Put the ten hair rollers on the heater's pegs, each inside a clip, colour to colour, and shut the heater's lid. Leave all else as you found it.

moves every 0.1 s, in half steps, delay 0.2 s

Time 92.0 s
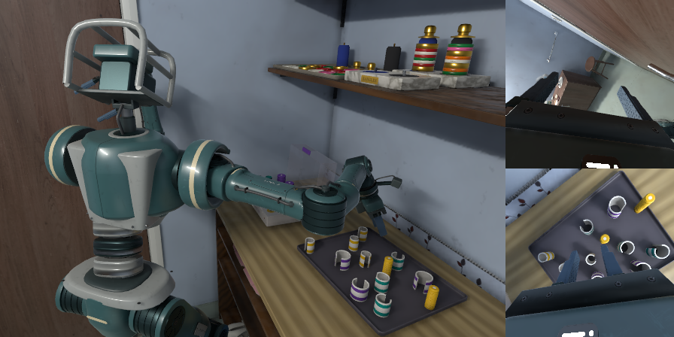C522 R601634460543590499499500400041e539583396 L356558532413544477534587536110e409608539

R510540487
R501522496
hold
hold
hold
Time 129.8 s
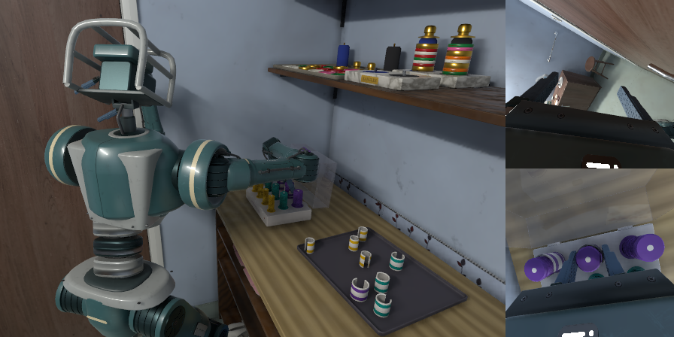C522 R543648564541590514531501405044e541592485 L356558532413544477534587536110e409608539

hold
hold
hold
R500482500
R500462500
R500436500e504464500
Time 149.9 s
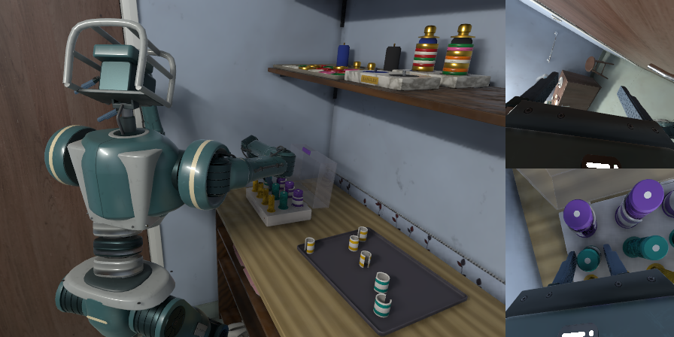C522 R521650580541590514531500405052e525596502 L356558532413544477534587536110e409608539

hold
R500482500
R500462500
R502436501
R504420495
R520430465e538460470
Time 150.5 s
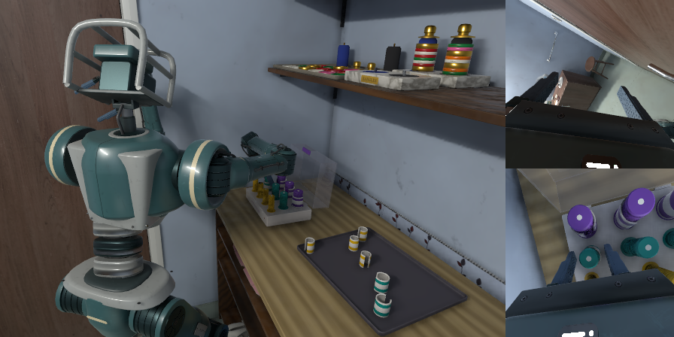C522 R521645579541590514531500405052e526594502 L356558532413544477534587536110e409608539

R538454431500502500500e560476444
R551476408e570490426
R553488403
R554496401499504502500
R554502401499506502500
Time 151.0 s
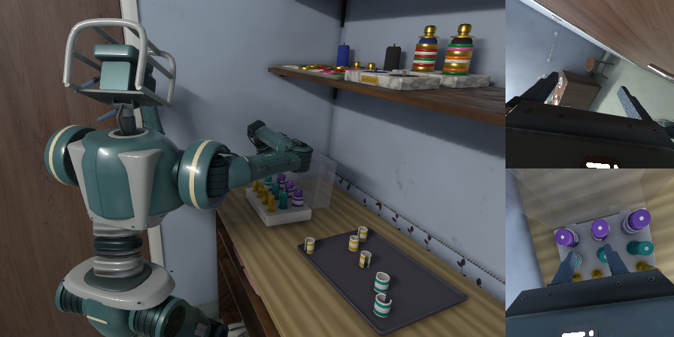C522 R529631564541590514531501405052e537587492 L356558532413544477534587536110e409608539

R555502399498506499500
R554502401498506499500
R554502401497508501500
R554502401499508502500
R554500401500506500500
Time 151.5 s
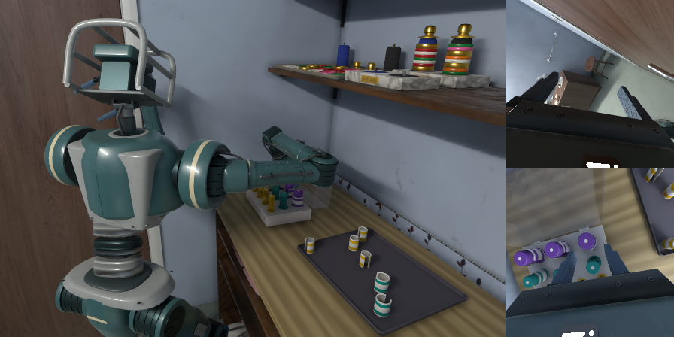C522 R544631538542590512526501403052e551587466 L356558532413544477534587536110e409608539

R553500403498506499500
R553500403498508499500
R552500404500506500500
R553500403500506500500
R553500403499506502500
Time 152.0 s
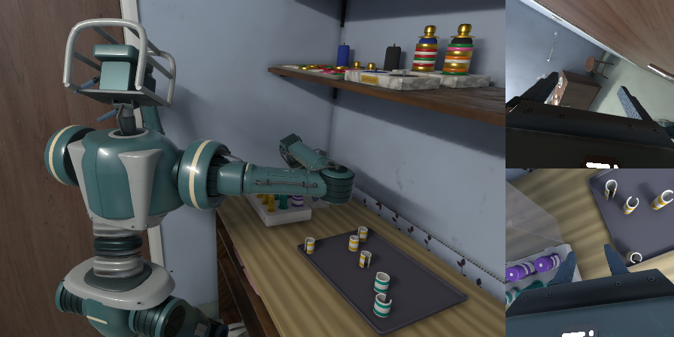C522 R558631511543590509520501402052e554585437 L356558532413544477534587536110e409608539

R553500403499506502500
R553500403500506500500e460490405
R553500403498508499500e456496410
R555500403500508500500
R555500403500506500500
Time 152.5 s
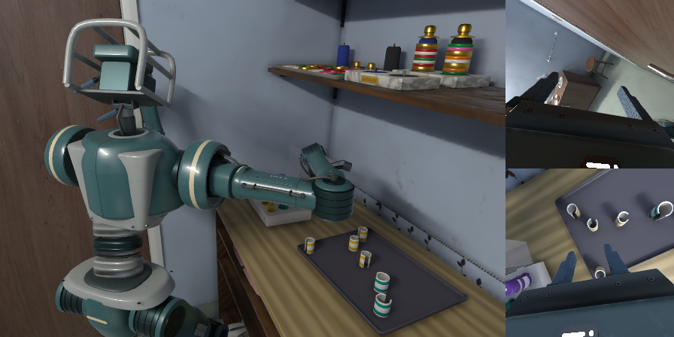C522 R572631484542590507515501401052e546581408 L356558532413544477534587536110e409608539

R553500403498506499500
R553504403498506499500
R553512403501506498500e454498454
R552526406501506498500e458504460
R547542413
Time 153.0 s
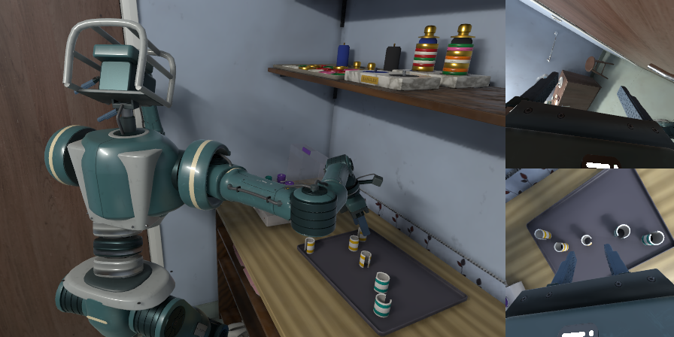C522 R586632458543590504509500400052e533579389 L356558532413544477534587536110e409608539

R538562431500504500500
R526574450
R513564473
R504546491e502512501
R500524500
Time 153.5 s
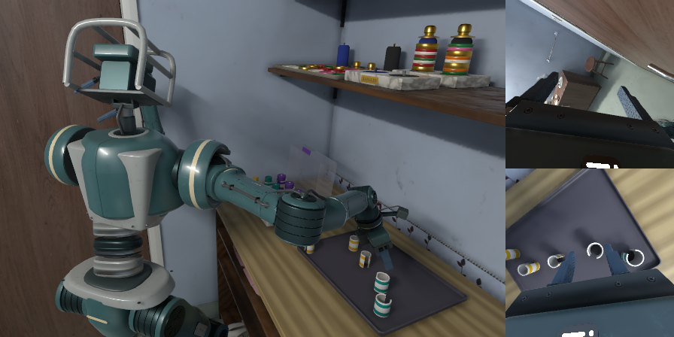C522 R596646439543590503505501400052e525579382 L356558532413544477534587536110e409608539

hold
hold
hold
R505510498
R510522495
R508534497
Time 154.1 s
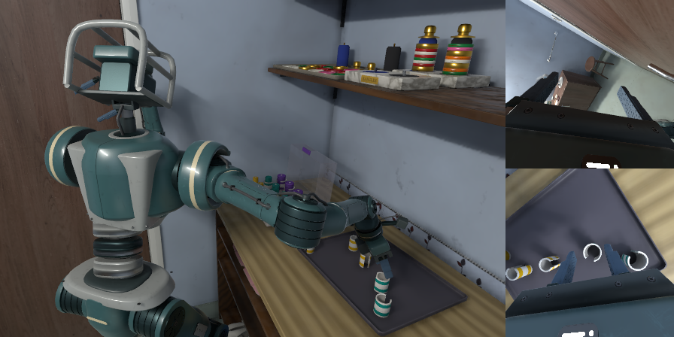C522 R597651438543590503505501400052e526581383 L356558532413544477534587536110e410608539

R503542499498500499495
R500538500
R498528499500500500500
R497514501
hold
